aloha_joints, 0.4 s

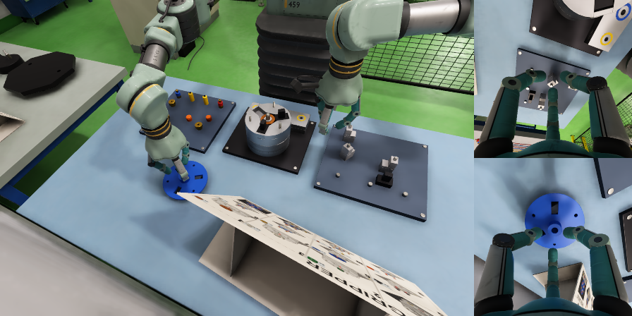R joints 88 11 -95 33 -119 103 51, 678 -176 62, 0 0 -100, -49 87 0, 39, tips 0 -28 147, 24 14 147, -24 14 147. L joints 100 37 -97 110 -116 105 -93, 463 160 132, 0 1 -100, -68 -74 0, 28, tips 0 22 147, 19 -11 147, -19 -11 147. Torso joints 371. Base. Camera 937 171 590, -52 -32 -79, -41 91 -10
[1.752, 0.648, -1.698, 1.927, -2.024, 1.829, -1.622, 0.19, 0.000, 0.022, 0.147, 0.019, -0.011, 0.147, -0.019, -0.011, 0.147, 1.543, 0.185, -1.658, 0.578, -2.075, 1.803, 0.886, 0.28, 0.000, -0.028, 0.147, 0.024, 0.014, 0.147, -0.024, 0.014, 0.147, 0.371, 0.000, 0.000, 0.000]

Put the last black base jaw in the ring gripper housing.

[1.762, 0.873, -1.814, 1.835, -2.019, 1.744, -2.105, 0.19, 0.000, 0.022, 0.147, 0.019, -0.010, 0.147, -0.019, -0.011, 0.147, 1.542, 0.184, -1.658, 0.577, -2.075, 1.803, 0.885, 0.28, 0.000, -0.028, 0.147, 0.024, 0.014, 0.147, -0.024, 0.014, 0.147, 0.371, 0.000, 0.000, 0.000]
